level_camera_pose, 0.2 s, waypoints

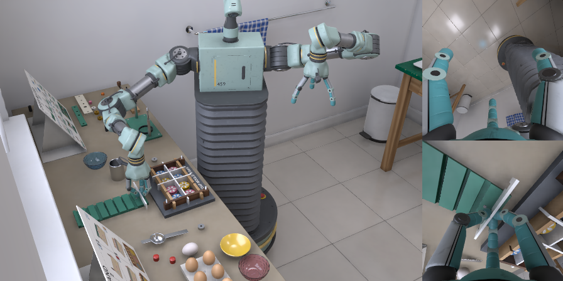R -282 1165 1352, 0 100 0, 88 0 47, 1, tips 0 -10 147, 5 5 146, -6 5 145. L 377 845 1531, 0 100 0, -93 0 -37, 142, tips 0 82 147, 71 -41 147, -71 -41 147. Base. Camera 1200, 0 56 83, 100 1 0
R430791588500600500588500547001t500500500i500500500m500500500 L594711633500600500407500463142t500500500i500500500m500500500 B500500500

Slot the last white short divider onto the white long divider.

R430784588501600500589499546013t500519488i479486483m521486484
